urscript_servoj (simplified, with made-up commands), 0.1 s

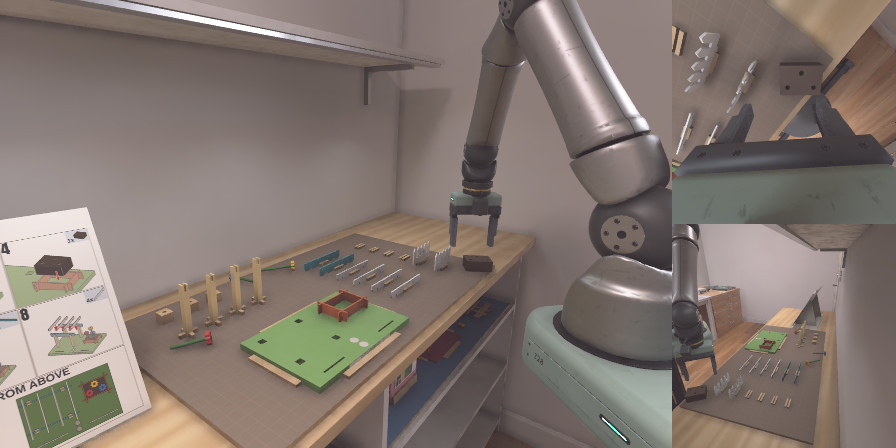R joints 66 28 -29 118 21 39 -10, 41 -441 890, 0 0 -100, -99 16 0, 82. Torso joints 502. Base. Camera 521 447 1202, -15 -95 -27, -99 15 0
servoj([1.1438, 0.4902, -0.5101, 2.0624, 0.3751, 0.6794, -0.1707])
rq_move(66)
set_torso([0.502])
set_base([0.000, 0.000, 0.0000])

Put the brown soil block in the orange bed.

servoj([1.2078, 0.5378, -0.5108, 2.0237, 0.4108, 0.6820, -0.1856])
